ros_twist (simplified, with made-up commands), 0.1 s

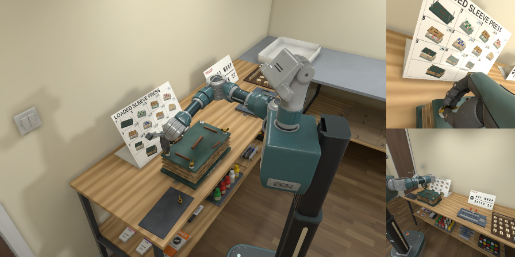R 532 -138 150, 0 1 -100, 57 -82 -1, 4, tips 14 39 122, 23 57 124, 6 60 125, -10 41 59, -21 41 54. Base. Camera 157 810 1062, 20 -76 -61, -97 -25 0

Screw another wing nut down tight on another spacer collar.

twist: {linear: {x: -0.001, y: -0.005, z: 0.001}, angular: {x: -0.02, y: 0.00, z: -1.74}}
gripper: {position: 0.007}
thumb: {thumb_x: -0.002, thumb_y: -0.012, thumb_z: 0.006}
index: {index_x: -0.002, index_y: 0.014, index_z: 0.008}
middle: {middle_x: 0.000, middle_y: 0.000, middle_z: 0.000}
ring: {ring_x: 0.000, ring_y: 0.000, ring_z: 0.000}
little: {little_x: -0.004, little_y: -0.009, little_z: 0.000}
cmd_vel: {linear: {x: 0.000, y: 0.000}, angular: {z: 0.00}}
